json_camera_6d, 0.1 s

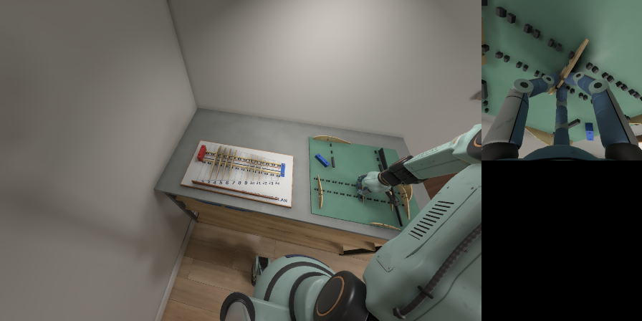R 574 131 758, 8 40 91, -98 -15 15, 11, tips 0 -12 147, 11 6 147, -14 8 148. Base. Camera 737, 0 -54 -84
{"arm": {"position": [0.574, 0.131, 0.758], "rotation": [-0.196, 0.905, -0.377, -0.977, -0.147, 0.153], "gripper": 0.011, "thumb": [0.000, -0.012, 0.147], "index": [0.011, 0.006, 0.147], "middle": [-0.014, 0.008, 0.148]}, "base": [0.000, 0.000, 0.000]}

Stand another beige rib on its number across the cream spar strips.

{"arm": {"position": [0.574, 0.133, 0.760], "rotation": [-0.198, 0.903, -0.381, -0.977, -0.149, 0.154], "gripper": 0.000, "thumb": [0.000, -0.010, 0.147], "index": [0.005, 0.003, 0.146], "middle": [-0.008, 0.005, 0.146]}, "base": [0.000, 0.000, 0.000]}
